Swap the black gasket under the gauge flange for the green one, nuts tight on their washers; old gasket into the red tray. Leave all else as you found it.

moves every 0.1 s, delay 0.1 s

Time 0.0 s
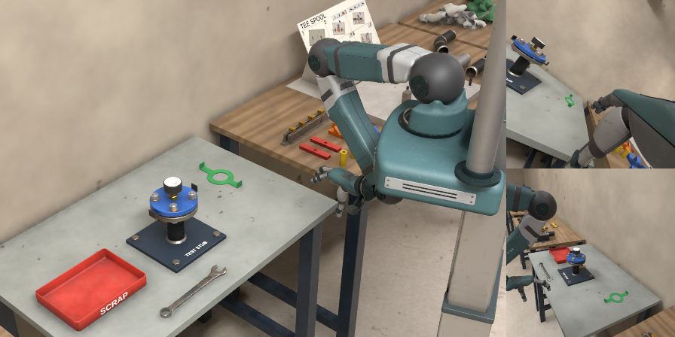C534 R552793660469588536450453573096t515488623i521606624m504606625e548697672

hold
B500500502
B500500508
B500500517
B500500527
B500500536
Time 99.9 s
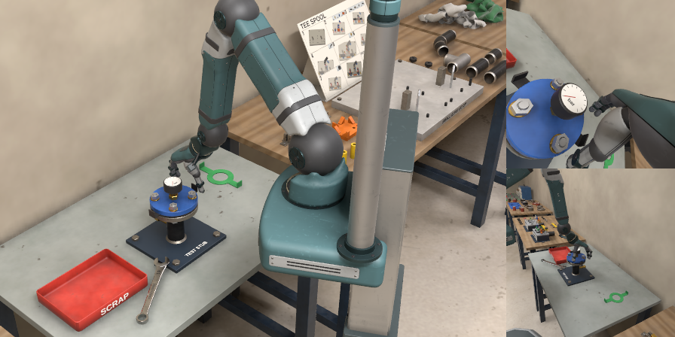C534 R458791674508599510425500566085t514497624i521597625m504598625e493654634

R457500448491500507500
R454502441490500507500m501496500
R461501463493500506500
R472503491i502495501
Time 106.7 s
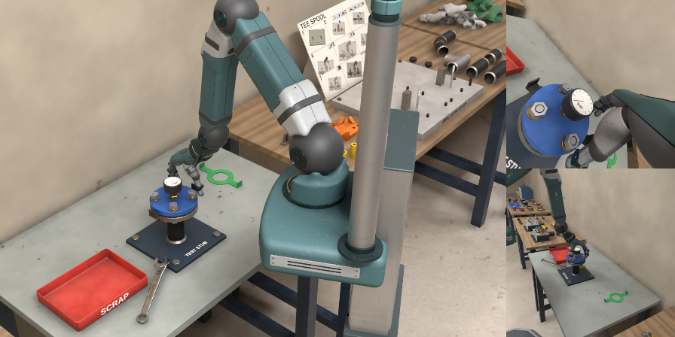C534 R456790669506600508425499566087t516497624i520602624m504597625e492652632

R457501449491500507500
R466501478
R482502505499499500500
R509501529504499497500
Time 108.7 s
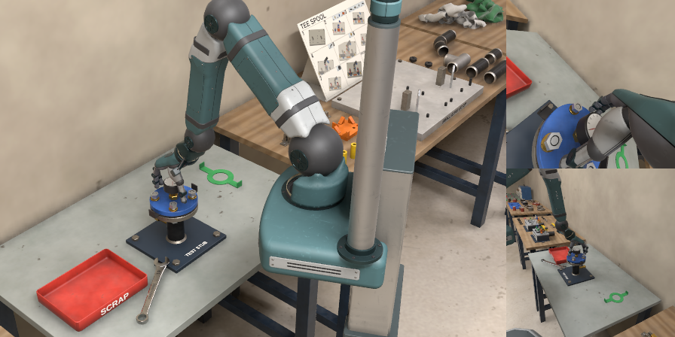C534 R449790668505600505424500566088t519494624i521597626m504597625e489653631

R508499513503499498500t484506502
Rt488511502
R499501500t497503500
Rt499501500
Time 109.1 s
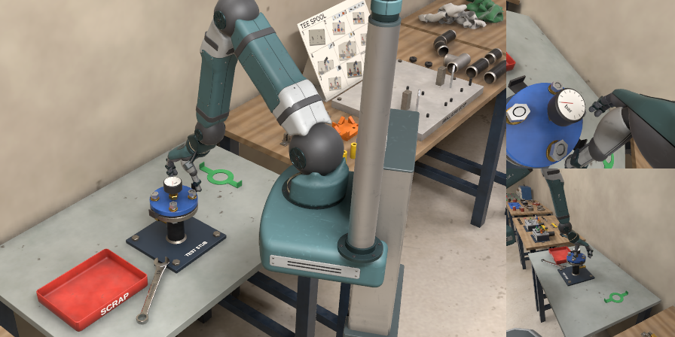C534 R456790676508599509424500565085t516496624i521596626m504597625e493654634

Rt502499500
hold
R500500499
hold
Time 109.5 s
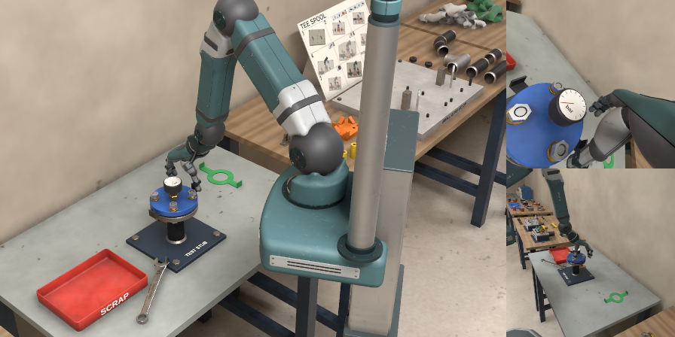C534 R456790676508599510424500565085t515497625i521596626m504597625e492654634

hold
hold
R507498492
R511497481
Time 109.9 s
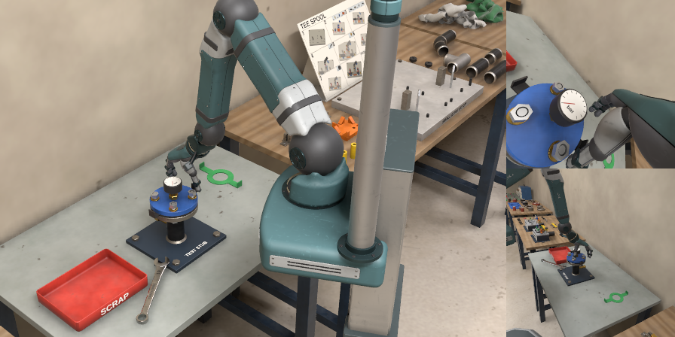C534 R455790675508599510424500565085t515497625i521596626m504597625e492654634

R494498466497500503500
R469499455493500506500
R456501445490500507500
R455502445490499507500
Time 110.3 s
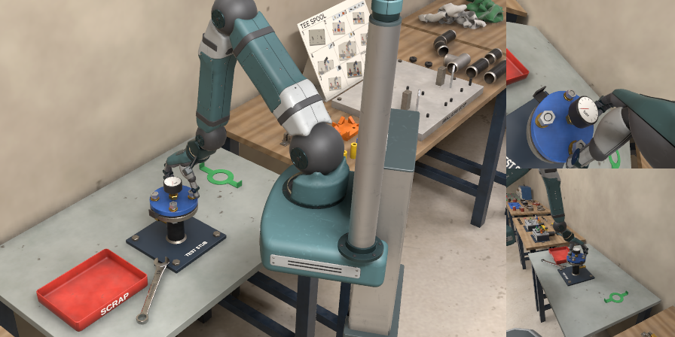C534 R453789665504600506424499565088t515497625i521599625m502602624e490652629

R463502471
R477503499498499501500
R503502525503500497500i500499500
R530500542507500494500
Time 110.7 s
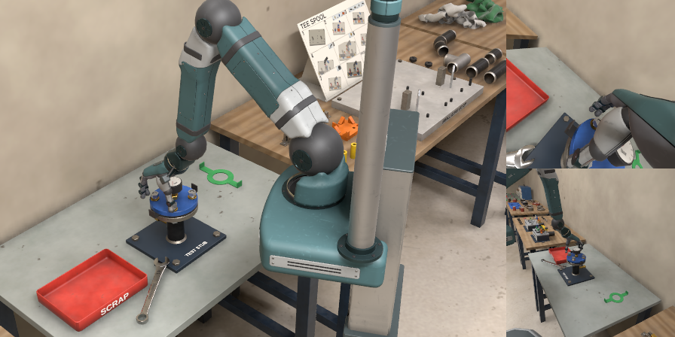C534 R438790653498600498424500565085t515497625i521597626m504597625e483653624

R544500552509500493500
R542499554509499493500t483506503
R533500529506499495500t492504500
R520497498t491505501
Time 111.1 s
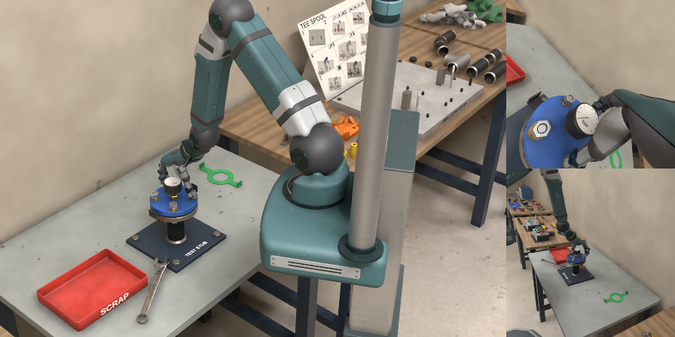C534 R453790671507600506424501565090t528491623i521597625m504597625e491653632

R494498470498499503500t488509501
R469499455493499506500t497503500
R456501445490499507500t498501500
R455501445490499507500
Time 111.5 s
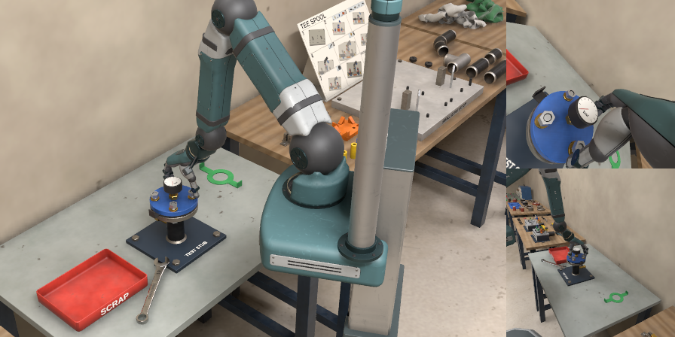C534 R453789665504600506424499565088t514497624i520599625m502601625e490652629

R464501471
R478503499498499501500
R504502526503500497500
R530500542507500495500
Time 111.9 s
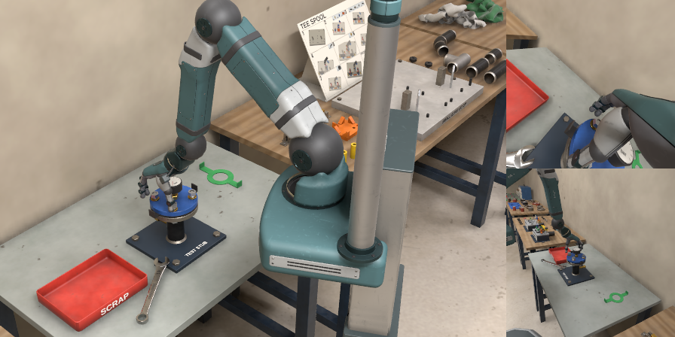C534 R438790653498600498424500565085t515497624i521597625m504598625e483653623

R544499552509500493500
R544499554509499493500
R534500529506499495500t490504501
R520498498503499498500t486506501
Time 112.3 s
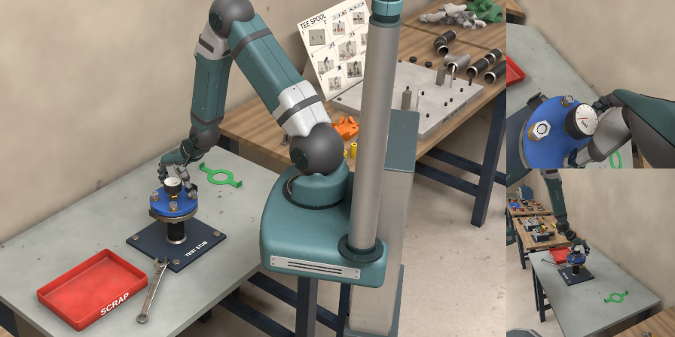C534 R453790671506600507425500566090t528491623i521597625m504597625e491653632

R493499470498499502500t492506501
R469499455493499506500t499502500
R457500445491499507500t501500500
R455501445491499507500
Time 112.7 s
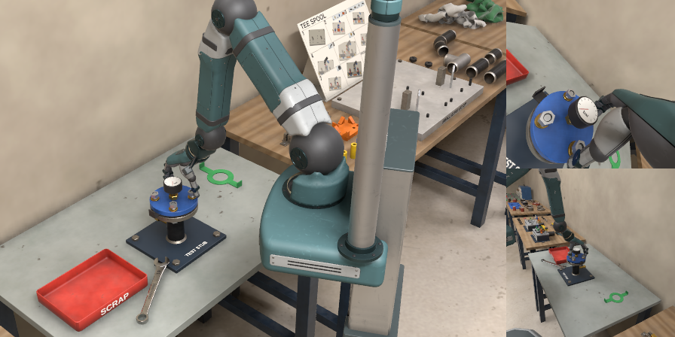C534 R453789665504600505424499566088t513497624i520599625m502602625e490651629

R463501471494500505500
R477504498497499501500
R504502525503500497500
R530500542507500494500
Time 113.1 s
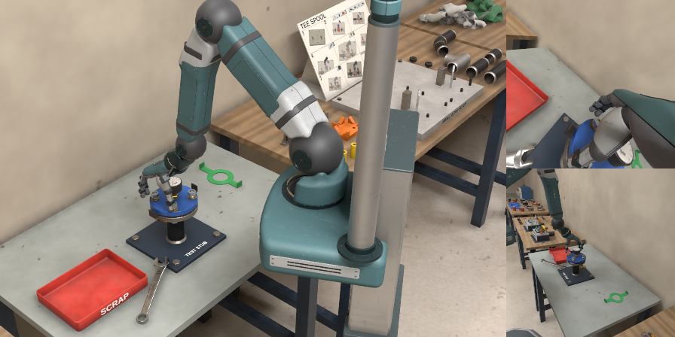C534 R438790653498600497424500565085t515497624i521597625m504597625e483653623

R544499552509500493500
R542499554509499493500t485507503
R533500529506499495500t494503501
R519497499
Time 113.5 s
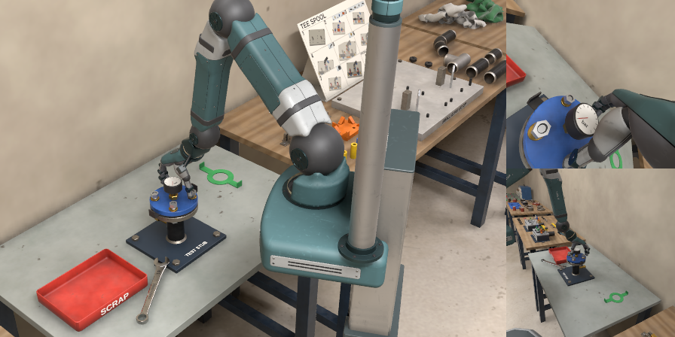C534 R453790671507600506424501565092t524490623i521597625m504597625e491653632

R494498470498499503500t494506501
R470499455493500506500t498502500
R457501445490500507500t500501500
R456501446491500507500
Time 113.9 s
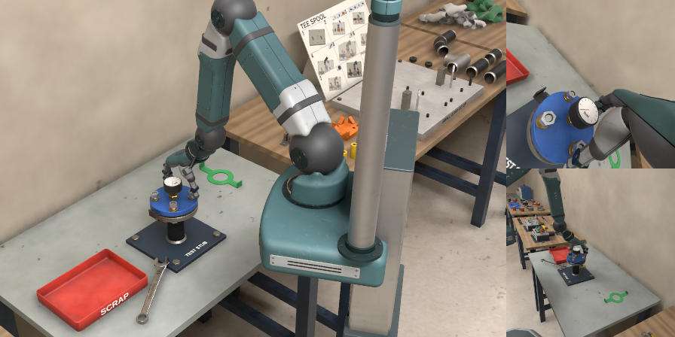C534 R452789664504600506424499565087t514497625i521598625m503601625e490651629

R464501472494500505500t501499500
R478503499498499501500
R504502526503499497500
R530500542507500494500
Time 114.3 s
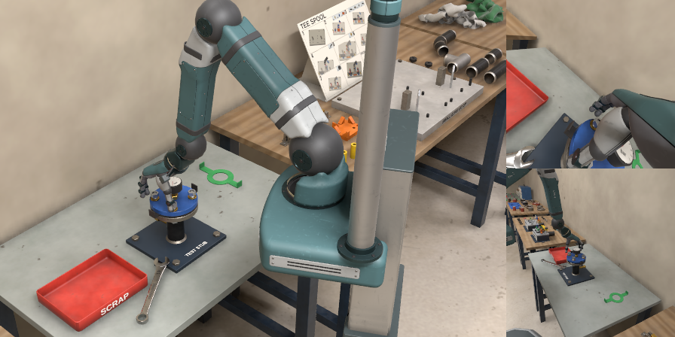C534 R438790653498600497424500565085t515497625i521597625m504597625e483653623

R544499552509500493500t494501500
R541499555509499493500t485509503
R526501537506499495500t494504500
Rt491508501
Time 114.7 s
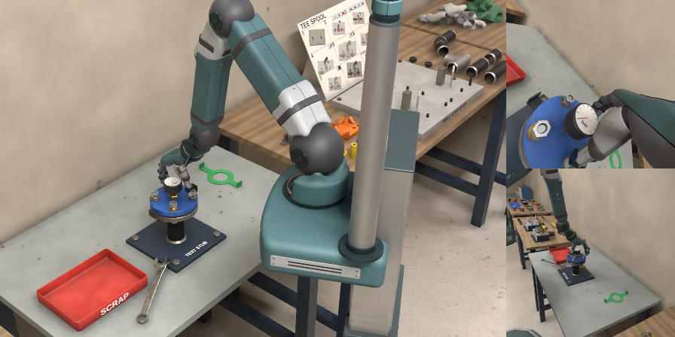C534 R453790671507600507424501565092t526489623i521597625m504597625e491653632

Rt493508501
Rt498502500
hold
Rt501499500
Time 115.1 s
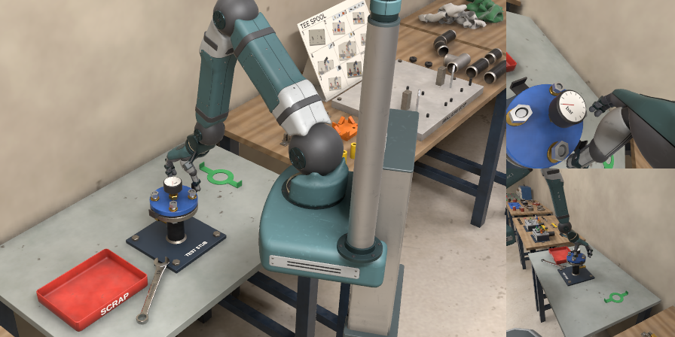C534 R455790675508599510424500565084t514498624i521597625m504597625e493653634

R500500501
hold
hold
hold
R508499492
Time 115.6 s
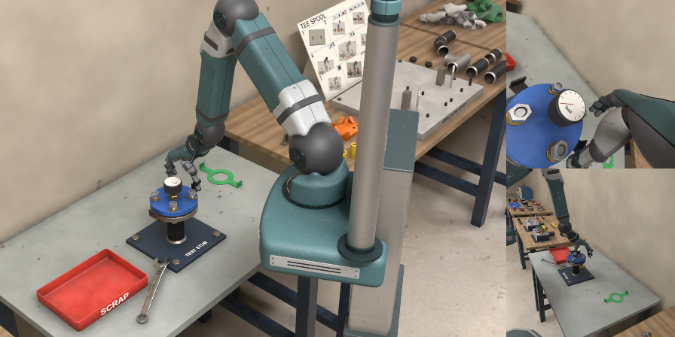C534 R455790676508599510424500565085t515497624i521597625m504597625e493653634

R511498481
R494498467496500503500
R469499455493500506500
R456501446490500507500
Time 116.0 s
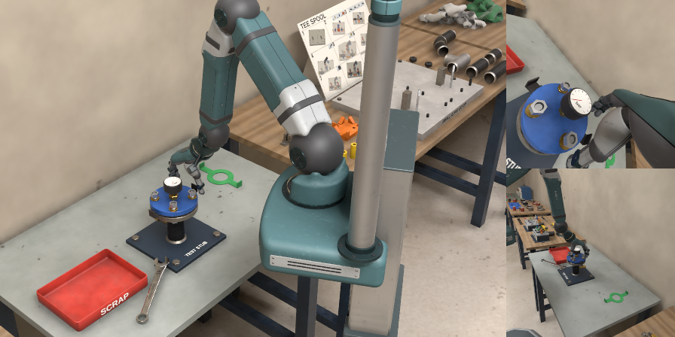C534 R457789669506599509424499565087t515497624i520601624m504597625e492652631

R457501445491500507500
R472500464494500505500
R488500481i502495501
hold
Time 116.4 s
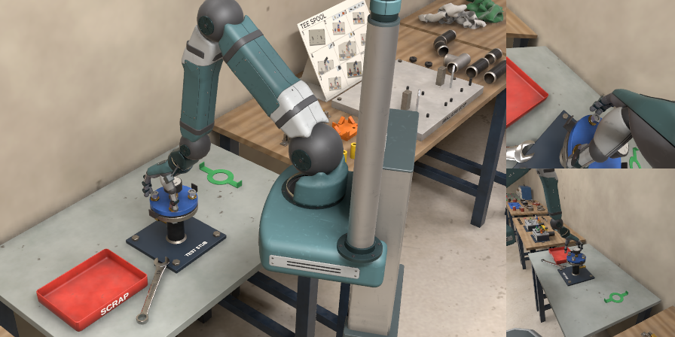C534 R441789651498600498424500565088t515497624i521598625m504602625e484652623

R499500498m500496500
Ri500501500
hold
R499500500m500500501
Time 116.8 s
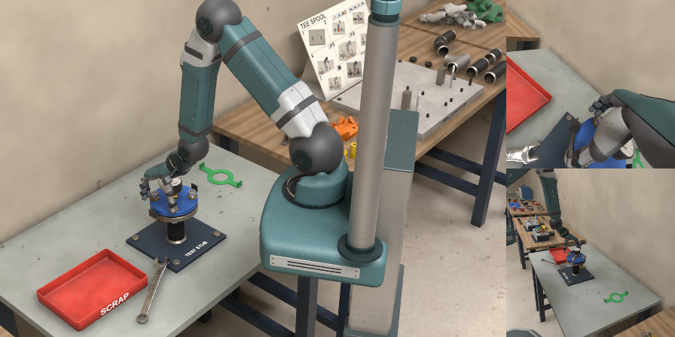C534 R440789649497600497424500565084t515497624i522596625m504596625e484652622

Rm500501500
hold
Rm500501500
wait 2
R493494500499500501500
R487488500
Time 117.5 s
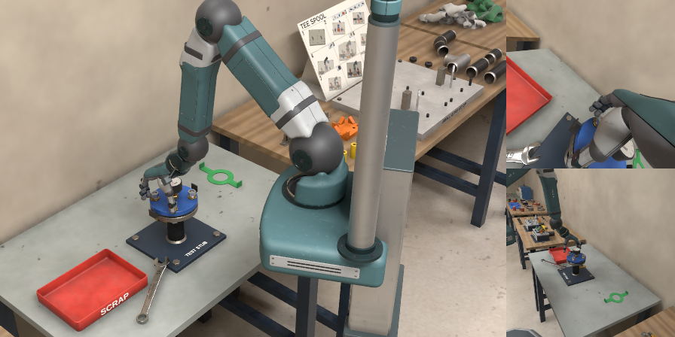C534 R440789649497600497424500565085t515497624i521597625m504597625e483652622

R489482500
R496480500
R500486500
hold
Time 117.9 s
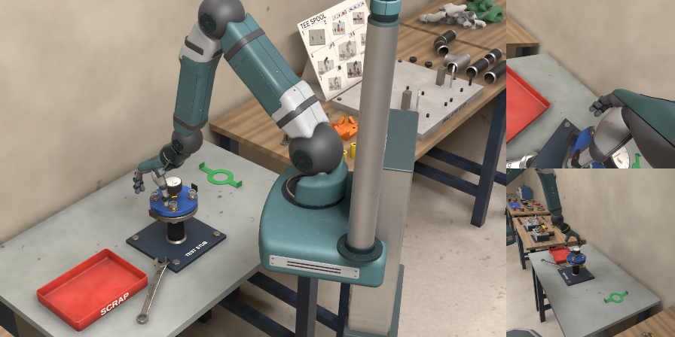C534 R437783649496600496424500565085t515497624i521597625m504597625e486648619

hold
R500500500
hold
Rt500499500i499501500m500494499
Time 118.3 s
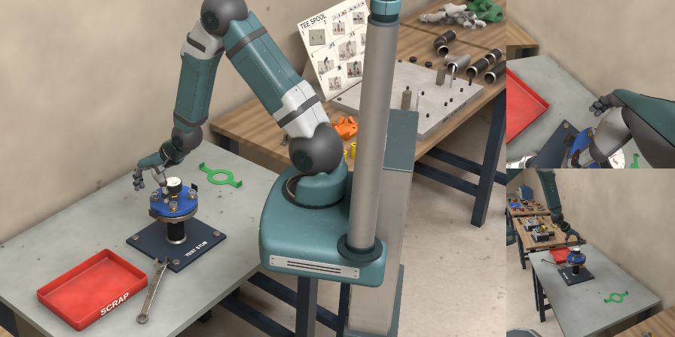C534 R437782649496600496424500565085t515497624i521597625m504597625e487647618

Rt500496500i497504500m500473492
Rt500493499i495506499m501452471
Rt500493499i495506499m502455455
Rt500495499i496504499
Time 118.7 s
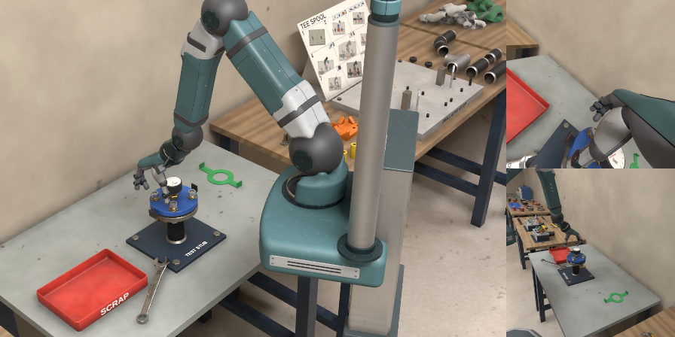C534 R437782649496600496424500565078t515493624i519602625m504570617e487646618

hold
Rm500498493
Rm500499494
hold
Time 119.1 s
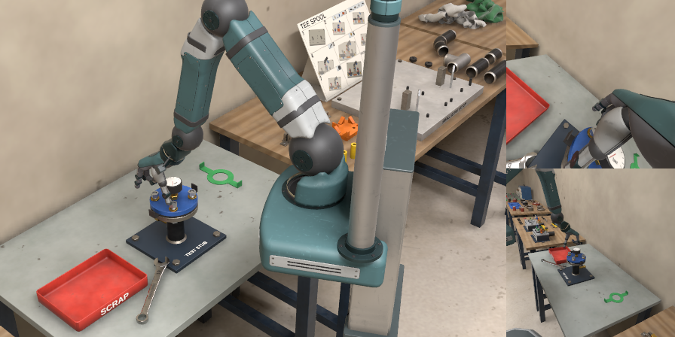C534 R437782649496600496424500565071t515488623i515604624m506544579e487646618

R500500500501499500500t500514501i500490501m500500497
R502501500503496499500t500516501i500487501
R505501499505493498500t500515501i500487501
R508502499507490497500t500512500i500489500
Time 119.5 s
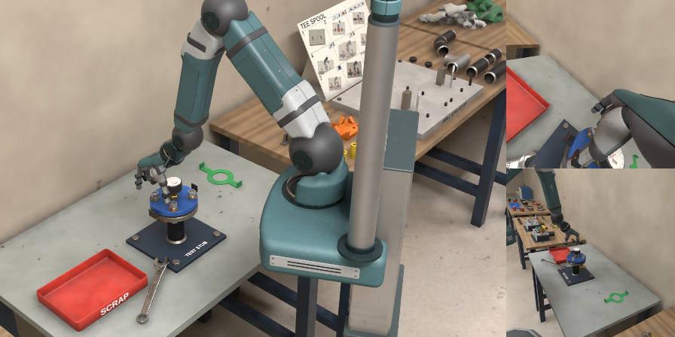C534 R437782649497600497422499563056t515498624i515595626m506543574e487647618

R509502499509488496500t500514500i500489500
R510503499510487496500t500514500i500489500
R509503499511486496500t500512500i500489500
R510503499511486495500t500509500i500488500
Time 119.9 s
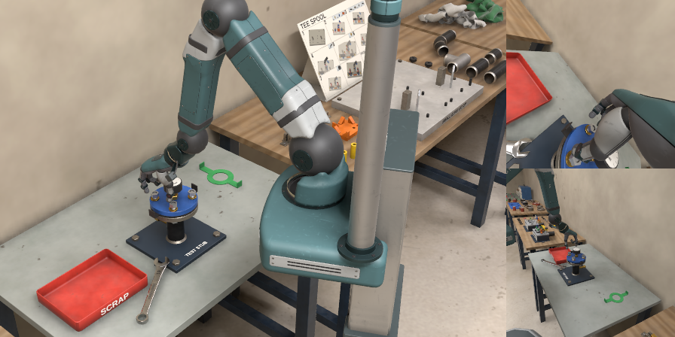C534 R441783649501600509413497550034t515514624i515582626m506543574e487647618

R510503499511486495500t500508500i500489500
R510503499511487495500t501505499i501492499m500500499
R510504499511487495500t500499500i500497500m500501500
R510504499511488495500t501505499i501492498m500500499
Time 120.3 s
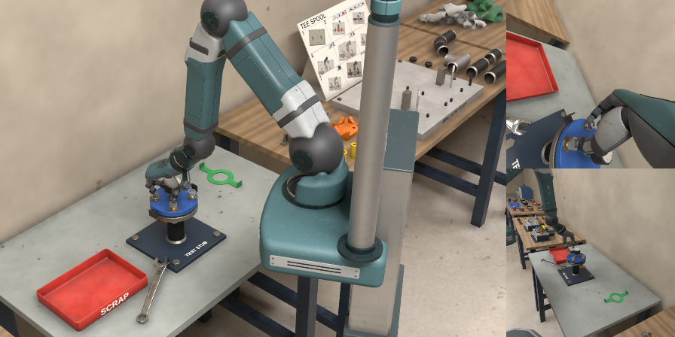C534 R445784649505597526405496531018t515524624i515569626m506543574e486647619

R510503499510489496500t501518495i502481494m500500498
R508502499508491496500t500501500i500498500m500500501
R505502499506493497500t499497501i499507502m500500501
hold
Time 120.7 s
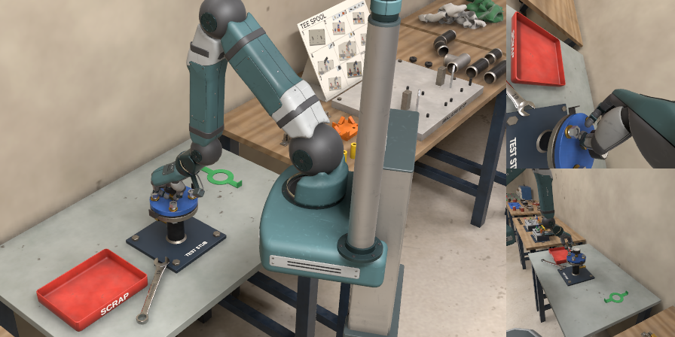C534 R449785650505592540401499516001t516534622i517556622m506543573e486648620

Ri499506501
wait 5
R501500500
hold
hold
hold
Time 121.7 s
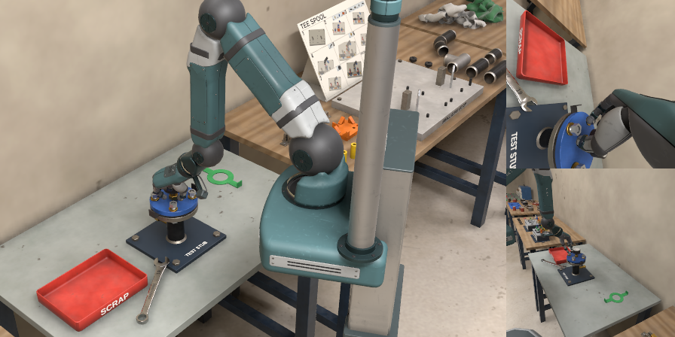C534 R449785650505591542401500513016t515525624i515568625m506544574e485649620

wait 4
R501504500
R501509499
R500513499
R500512499
R500507499
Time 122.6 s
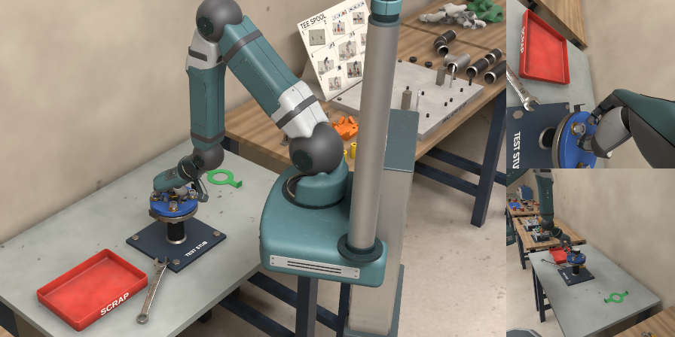C534 R449788649505591542401500513016t515525624i515568625m506544574e483651621

hold
hold
R500500500
Rt500505500i500495500
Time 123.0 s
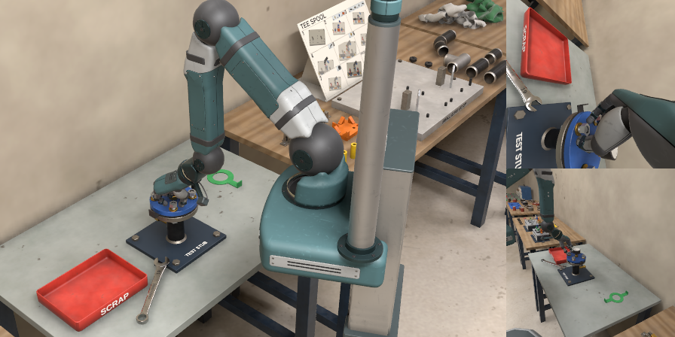C534 R449790649505591542401500513016t515525624i515568625m506544574e482653622

hold
Rt500505500i500495500
Rt500504500i500495500
Rt500504500i500495500
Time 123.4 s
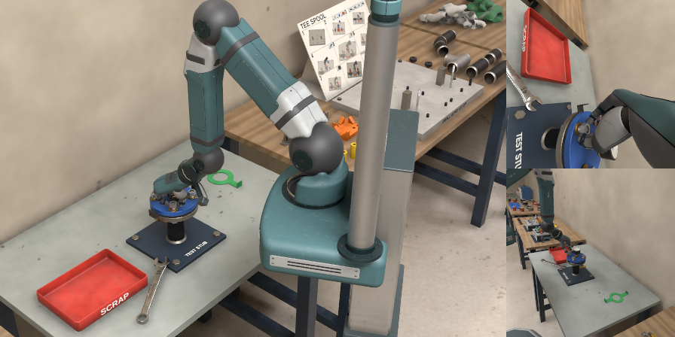C534 R449790649505591542401500513009t515530624i515563626m506543574e482653622

Rt500499500i500494500
Rt501504498i501495498
Rt501510497i502490496m500500497
R501501500501499500500t501516495i502487494
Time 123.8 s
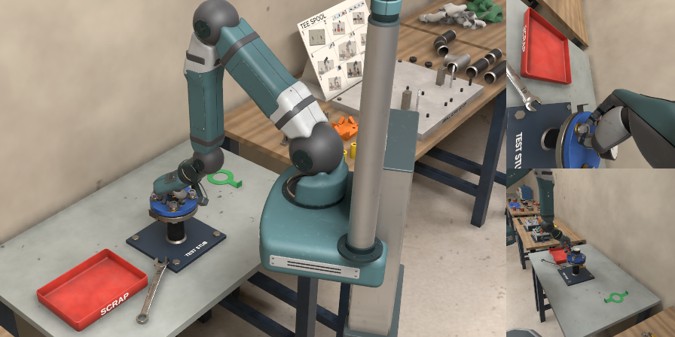C534 R449790649505591542401500513007t515530624i515560626m506543574e482653622

R501501499506494499500i502488496m500500497
R501501498512488498500i502488496m500500497
R501501497516485498500m500500497
R501501497516486499500t501513496m500500497
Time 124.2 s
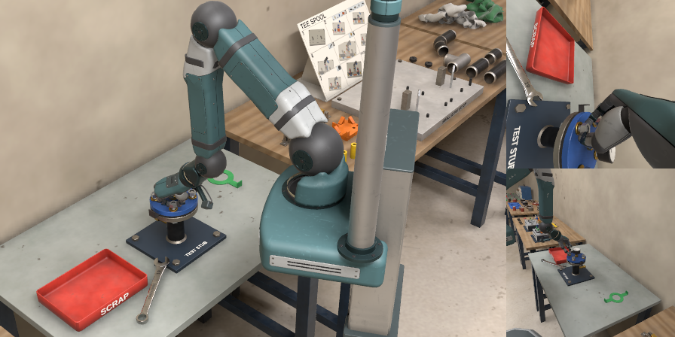C534 R450790649502585552400501502005t515532624i516561625m506544570e481654622

R501500498511491500500
R500499499m500500497
R500498500
hold
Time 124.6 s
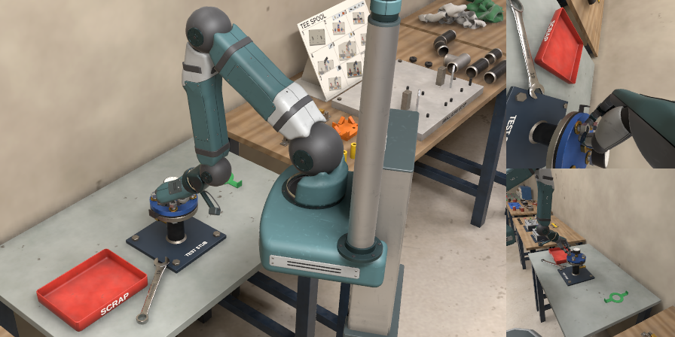C534 R450790649496578562400502491005t515532624i516560625m506544567e478658623

Rm500500497
hold
hold
Rt502513497m500501498
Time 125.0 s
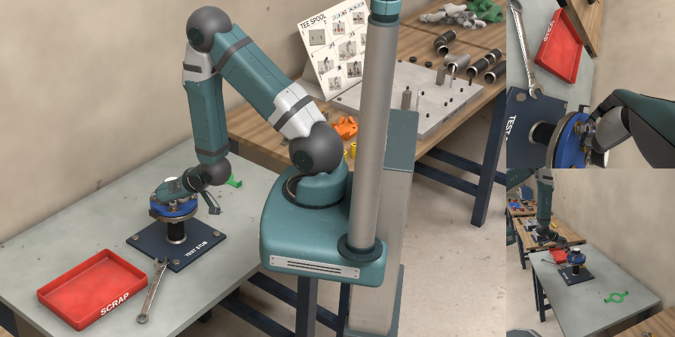C534 R450790649496578562400502491005t515532624i516561625m506544564e478657623

hold
hold
R500495500
R502489498499500499500
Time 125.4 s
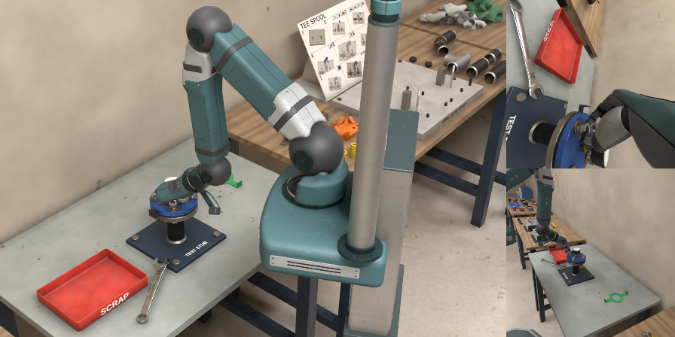C534 R450790649496578562400502491006t516532624i516561625m506545563e478657623

R510486491496501496500
R521487482492502493500
R528491475487502487500
R530499473484503482500
